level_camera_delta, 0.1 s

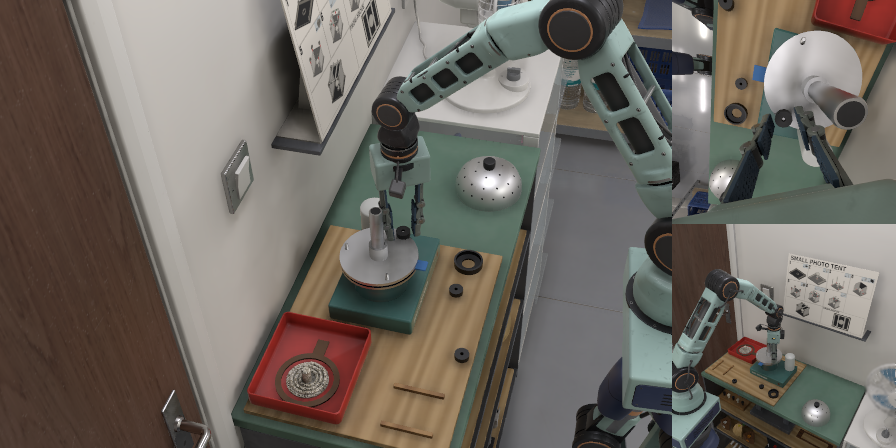R 25 1182 1188, 0 100 0, -99 0 -17, 36. Base. Camera 2188, -6 70 71, 100 8 0

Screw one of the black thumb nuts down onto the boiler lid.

R500500500500452500500
